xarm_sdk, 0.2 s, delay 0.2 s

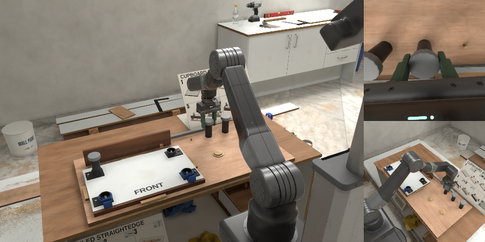R 711 -119 905, 0 0 -100, -6 100 0, 49. Base. Camera -508 520 1671, 81 -33 -48, -39 -92 -3
arm.set_servo_cartesian([710.9, -119.4, 905.3, -179.8, -0.2, -176.8])
arm.set_gripper_position(375)
base.move(0.0, 0.0, 0.0)

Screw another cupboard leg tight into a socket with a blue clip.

arm.set_servo_cartesian([703.4, -103.1, 940.8, -179.8, -0.3, -175.8])
arm.set_gripper_position(304)
base.move(0.0, 0.1, 0.0)
